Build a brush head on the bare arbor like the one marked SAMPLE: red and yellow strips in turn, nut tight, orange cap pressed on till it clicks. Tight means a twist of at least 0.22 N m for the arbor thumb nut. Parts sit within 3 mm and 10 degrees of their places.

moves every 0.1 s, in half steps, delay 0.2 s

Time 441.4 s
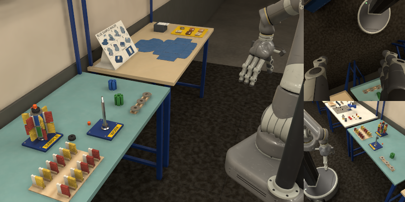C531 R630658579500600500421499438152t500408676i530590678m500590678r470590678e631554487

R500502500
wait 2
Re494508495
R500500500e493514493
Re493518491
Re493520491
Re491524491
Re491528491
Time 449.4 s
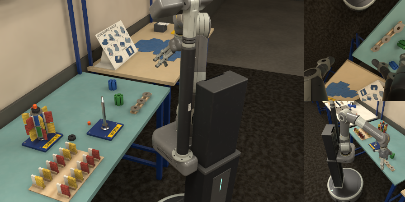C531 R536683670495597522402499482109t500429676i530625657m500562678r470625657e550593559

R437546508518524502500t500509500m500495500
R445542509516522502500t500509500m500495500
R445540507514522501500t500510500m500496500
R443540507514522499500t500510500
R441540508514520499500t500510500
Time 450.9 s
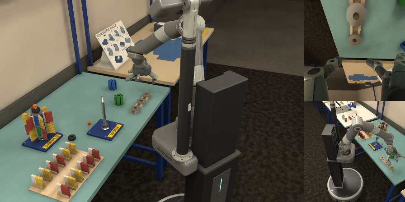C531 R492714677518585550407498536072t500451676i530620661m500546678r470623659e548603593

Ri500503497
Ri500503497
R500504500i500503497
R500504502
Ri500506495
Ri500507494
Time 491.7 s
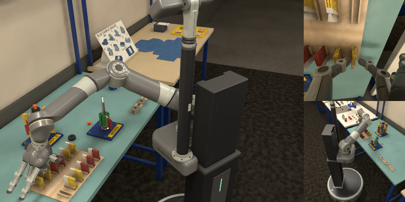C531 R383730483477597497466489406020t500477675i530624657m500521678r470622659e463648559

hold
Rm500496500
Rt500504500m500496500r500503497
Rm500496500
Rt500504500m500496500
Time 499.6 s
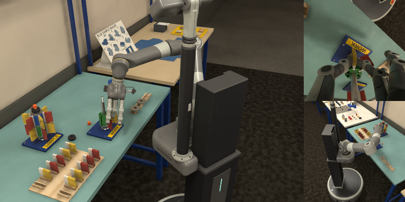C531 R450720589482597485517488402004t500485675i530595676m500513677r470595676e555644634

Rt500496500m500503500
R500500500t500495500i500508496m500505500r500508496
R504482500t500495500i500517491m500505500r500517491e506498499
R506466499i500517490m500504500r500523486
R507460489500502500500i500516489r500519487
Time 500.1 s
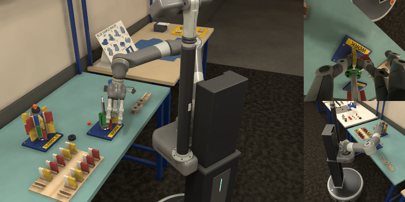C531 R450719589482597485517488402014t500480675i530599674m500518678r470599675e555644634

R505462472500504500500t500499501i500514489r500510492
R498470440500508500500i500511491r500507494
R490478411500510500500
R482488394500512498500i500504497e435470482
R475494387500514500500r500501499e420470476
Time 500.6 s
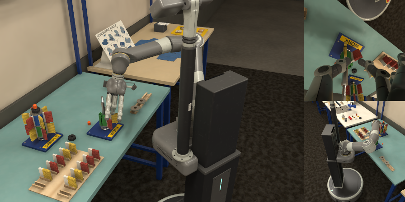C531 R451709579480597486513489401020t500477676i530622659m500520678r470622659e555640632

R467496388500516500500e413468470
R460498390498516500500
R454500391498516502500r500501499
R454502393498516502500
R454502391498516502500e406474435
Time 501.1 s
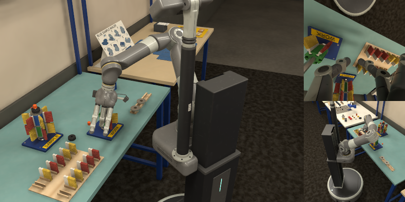C531 R442707549480597490498489401020t500477676i530625657m500521678r470624657e532630623

R452504393498518502500e406480429
R454506395498516502500e413484423
R458506395500516502500e419490420
R460510396500516502500
R460518396498514502500
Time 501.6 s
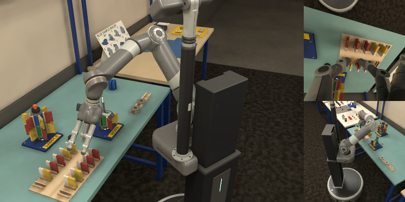C531 R428708516478597495479490403020t500477676i530625657m500521678r470625657e501622598

R460524398498512502500
R461532400498512502500e431522419
R468540411498510502500e438530430
R475548429500508502500e449530441
R484548456
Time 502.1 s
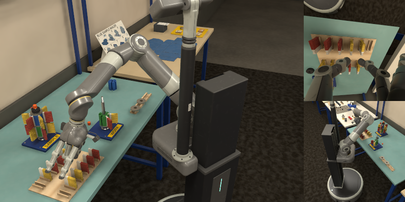C531 R418715488478598497467490406020t500477676i530625657m500521678r470625657e481626574

R492544483
R498530500498500502500
hold
hold
hold
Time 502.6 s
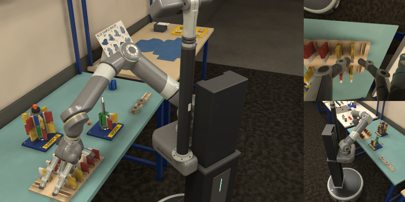C531 R416723482477597498465490407020t500477676i530625657m500521678r470625657e476630569

hold
hold
R502516500
R504528500
R504532500
R504530500
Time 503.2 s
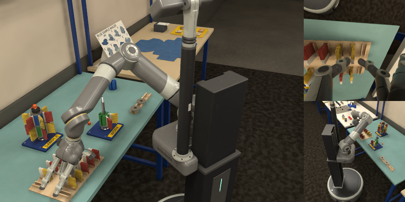C531 R417725482477597498465490407020t500477676i530625657m500521678r470625657e475631569

R502520500
hold
R500500500500500502500
R500500500
hold
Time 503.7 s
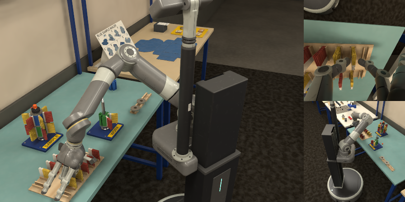C531 R417730482477597497465489407020t500477676i530625657m500521678r470625657e474632569

Rt500505500m500497501
Rm500496501
Rt500506500m500495500
Rt500506500m500494500
Rt500505500m500494500
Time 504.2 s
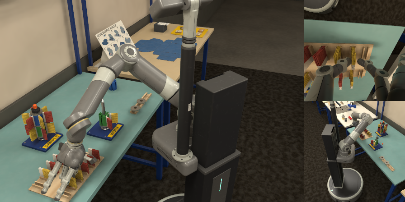C531 R417730482476597497465489407014t500481676i530625657m500518679r470625657e474632569

Rt500506500m500494500
Rt500504498i500499501m500493497r500499501
Rt500512494i500495504m500481490r500495504
Rt500518490i500493506m500471483r500493506
Rt500520490i500493506m500470483r500493506
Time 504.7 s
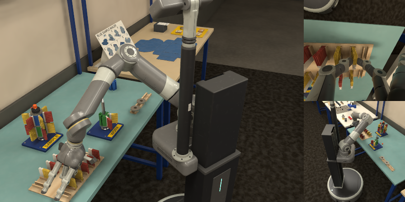C531 R417730482476597498465489407005t500485676i530624658m500513678r470623658e474632569

R500500500t500520490i500492506m500470484r500492506
R500486500i500492506r500492506e503498506
R500472500i500492506r500492506
R502460502i500492505r500492505
R503452506500504500500i500492505r500492505
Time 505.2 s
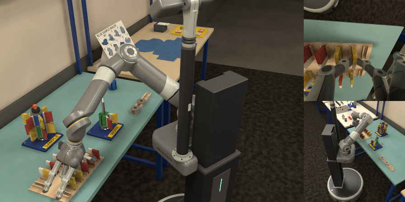C531 R417728482476597497465489407003t500486675i530613667m500513677r470613667e474632569

R503436526500518500500
R506424547500532500500i500494503r500493504e545456516
R511426569500542500500e554454525
R514436588500550498500i500495502e561454530
R517452600500552498500i500495502r500497501e565458532
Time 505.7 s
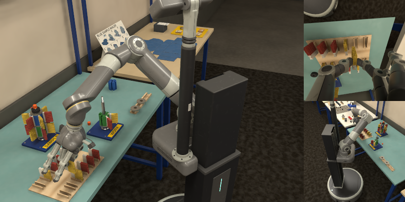C531 R418710490476597501450488414003t500486675i530602673m500513677r470602673e482624572

R520468606502552498500i500495502e565464532
R522478611502550498500e565468532
R522482611500548498500r500497501e565472530
R521482613502548498500e564474528
R521480613502548498500e562476522
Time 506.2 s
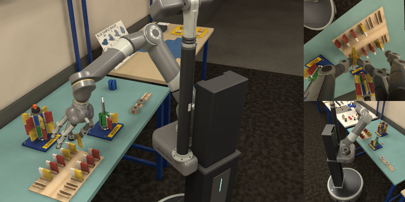C531 R423699519479597512416488447003t500486675i530596676m500513677r470598675e500613582

R522478611502548498500e563478516
R520478610502550500500e557482512
R519484612502552498500
R519496612500552498500
R520512610502552500500
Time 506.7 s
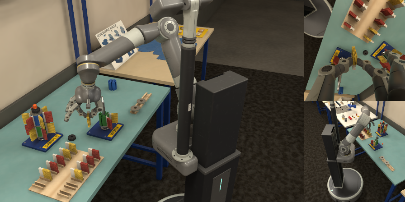C531 R429692549487597520401488491003t500486675i530595676m500513677r470595676e518607589

R518528602502550498500e521502516
R513540576502536498500
R508546547500522500500
R506538519502510500500
R504530504
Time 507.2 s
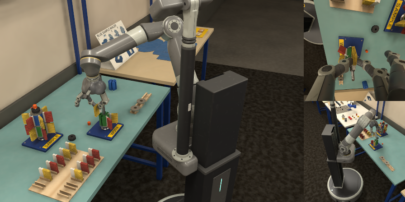C531 R434698575497597523406489532003t500486675i530595676m500513677r470595676e525607593

R500518500
hold
hold
hold
hold
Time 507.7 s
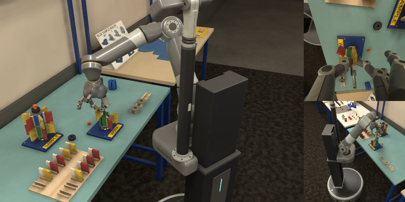C531 R434703576498597524407489535003t500486675i530595676m500512677r470595676e524608594

R500504498500500502500
R502506496500500504500
R502508498
R502510500500500502500
R500512500
R500512500
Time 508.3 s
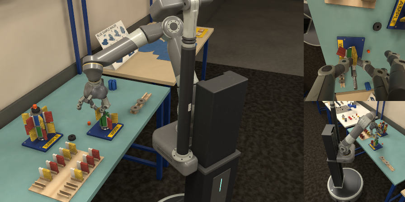C531 R435704576496597524407487535003t500486675i530595676m500512677r470595676e525608594

R500512500
R500512500
R500512500
R500512500
R500512500
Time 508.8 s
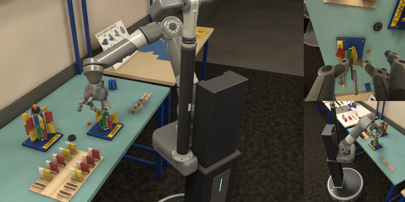C531 R434707576496597524407487535003t500486675i530595676m500512677r470595676e524609595

R500510500
R502510500e497504506
R502512500e497504508
R500512502e496504504
R500512500
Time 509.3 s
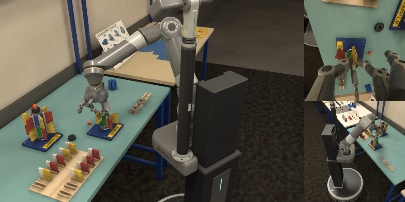C531 R435710576496597524407487535003t500486675i530595676m500513677r470595676e523609596

R500512498
R500512500
R500512500
R502512500
R502512500
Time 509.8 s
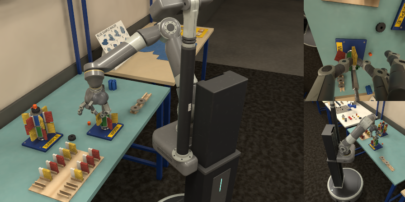C531 R434713576496597524407487535003t500486675i530595676m500512677r470595676e522611597

R500512500
R500512500
R500512500
R500512500
R500512500
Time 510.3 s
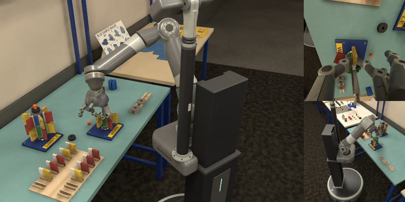C531 R435716576496597524407487535003t500486675i530595676m500513677r470595676e520611598

R500512500
R500512500
R500512500
R502512500
R502508500
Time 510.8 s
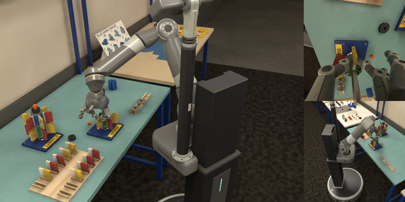C531 R435718576495597524407487535003t500486675i530595676m500513677r470595676e519612598

hold
hold
R500502500t500510496m500484494
R500504500t500501500m500499500
Rt500498500m500501500
Rt500497500m500502500
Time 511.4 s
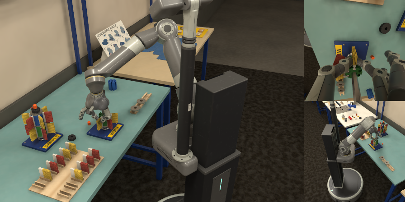C531 R435720576495597524407487535004t500486675i530595676m500513678r470595676e519613599

Rt500496499m500503499
R500498500t500494500i500508496m500506500r500508496
R498484498t500494500i500516491r500518490
R497470492500498500500i500517490r500520488e511492493
R494470481500492500500i500516490r500518488e505494492
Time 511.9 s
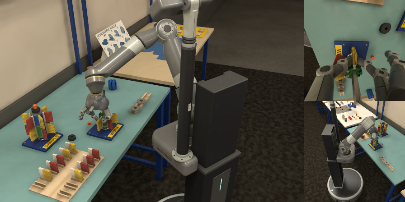C531 R435720576495597524407487535013t500481675i530597675m500517678r470597675e519612599

R485474470500484500500i500512491r500512491e493496489
R471480445500472498500i500510492r500508493e475500486
R459486424500460498500i500507494e462506482
R452490409500452500500r500503498e452510481
R451490405500448500500e447514483
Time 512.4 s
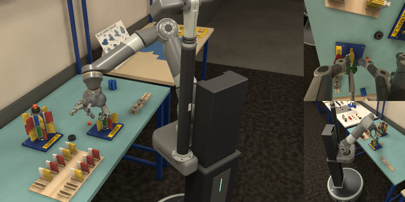C531 R431712568493597523403487522021t500477676i530620661m500521678r470622660e518611596

R451492405500448500500i500501499e446518481
R449494405500448500500e444522477
R447496404500446500500e442524474
R445498404498446500500e440526472
R443502408498448502500e441530470
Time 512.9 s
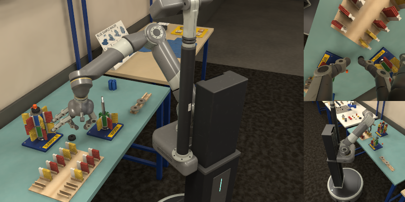C531 R415708539483597517406489469021t500477676i530624657m500521678r470625657e498618588

R440506410500448502500e441534466
R440510410500448502500e439538462
R440514410498448502500e440542460
R442522412498448500500e440546458
R444532418500452502500e444550456
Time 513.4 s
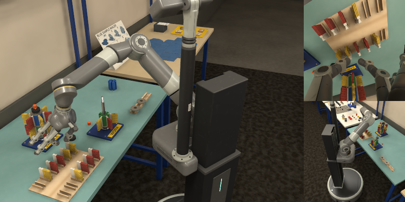C531 R401709516478597508430490430021t500477676i530624657m500521678r470624657e484626580

R454544435500460502500
R468548455498472502500
R482544478498486504500
R493536493
R500522500
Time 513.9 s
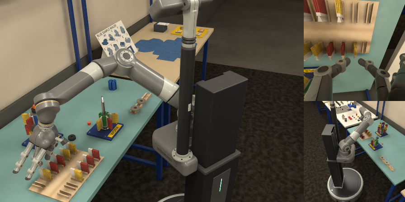C531 R387720495478598498465490407021t500477676i530624657m500521678r470624657e469640568

R500508502500500500500
hold
hold
R504514502
R506528501498500502500
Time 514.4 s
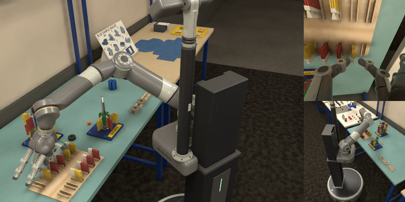C531 R386723494477597498466490407021t500477676i530624657m500521678r470624657e468641568

R504532500
R502528500500498500500
R500518498
hold
hold
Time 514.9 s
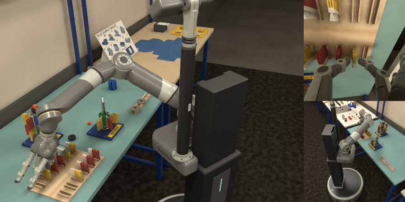C531 R387730494477597497466489407021t500477676i530624657m500521678r470624657e467643569

hold
Rt500504500m500494500
hold
Rt500504501m500494500
Rt500504500m500494499
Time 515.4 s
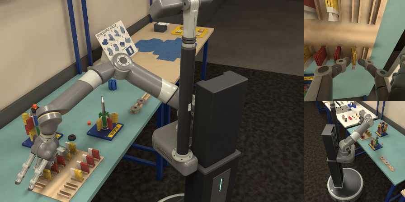C531 R387730494477597497466489407015t500479676i530624657m500517678r470624657e467643569

Rt500505500m500494500
Rt500505500m500495500
Rt500504499i500500501m500495498
Rt500511495i500497503m500483491r500496503
Rt500518491i500493506m500472484r500493506
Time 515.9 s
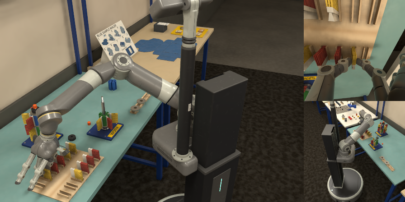C531 R387730494477597497466489407006t500483676i530624657m500513679r470624657e467643569

Rt500519490i500493506m500470483r500493506
R502494500t500520491i500492506m500470484r500492506
R500478500i500492506r500492506e504494502
R500464502500504500500i500492506r500492506
R501456506500512500500i500492505r500492505
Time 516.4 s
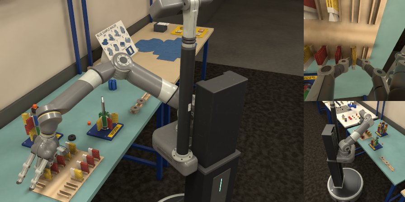C531 R387729494477597497466489406003t500484675i530616664m500511677r470615665e467643569

R503450510500526500500i500492505r500492505
R506442519500546500500i500492505
R507442527500558500500i500492505r500494503e522464482
R511448533500562500500e520468484
R514456540500562500500r500495502e521468488
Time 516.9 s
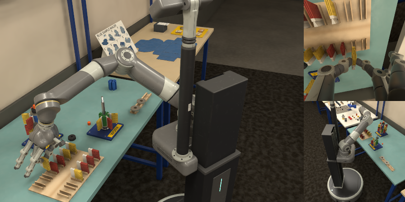C531 R388713498477597504438488423003t500484675i530602673m500511677r470603672e472634566

R518460544502562500500r500495502e521468490
R523468552502564498500e522472496
R527474559500564498500r500496502e524474504
R528480565500564498500e525476510
R530484569500562500500e527476515
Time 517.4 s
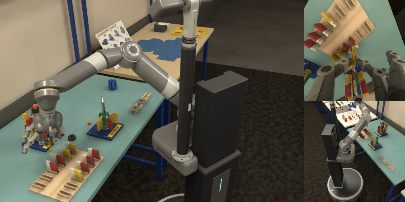C531 R393703510483597516406489467003t500484675i530599675m500511677r470597675e477627565

R531486575502562500500e528478519
R533488579500564498500
R530488581500564498500
R528488583500562498500
R524484585500562498500
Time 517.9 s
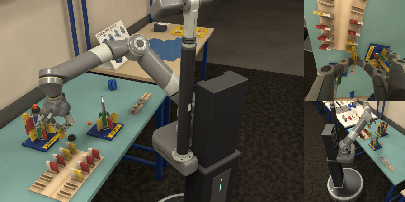C531 R402698531495597523405488528003t500484675i530599675m500511677r470594677e485621571

R522482588500564498500e520490524
R517480590502564498500e518494524
R514480588502562500500e516496520
R514480584500562500500e514496517
R514480584500564498500e510498517
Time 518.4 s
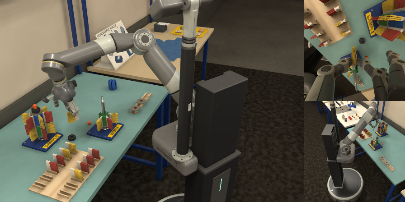C531 R408692557511597521444488582003t500484675i530599675m500511677r470594677e493617579

R514484580500562498500e510500519
R517492574500562500500e512502521
R526500569502564500500e518500524
R530506563502562500500
R535516556500562500500
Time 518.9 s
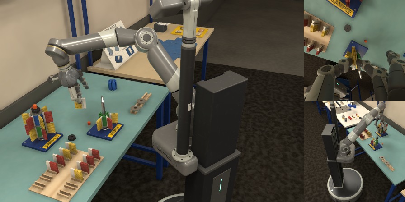C531 R414688578521597511502489599003t500484675i530599675m500511677r470594677e497617585

R541524552500562500500
R548530547500562500500
R550536543500562500500e545490530
R547538537500556500500
R538540528500544500500
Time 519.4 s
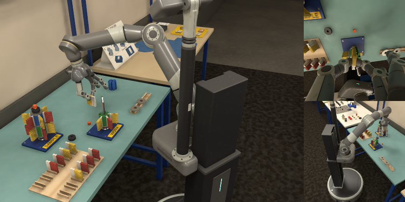C531 R424693591523597498554489583003t500484675i530599675m500511677r470594677e505615591

R525536514500528500500
R512532505500512500500
R502524502
R500512500
hold
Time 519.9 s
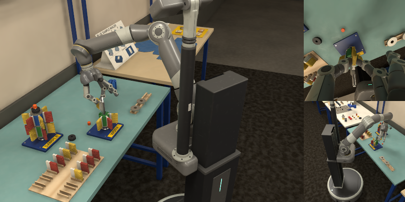C531 R431703596522597491576488564003t500484675i530599675m500511677r470594677e512614596

hold
hold
hold
R502504498498498502500
R502506498
R502508500
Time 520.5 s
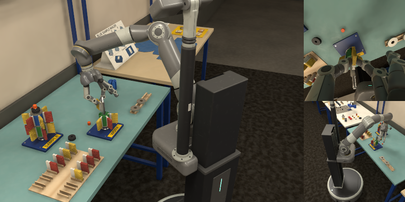C531 R431703596522597491576489564003t500484675i530599675m500511677r470594677e512614596

R500510500
R500510500
R500510500
R500512498
R500514500
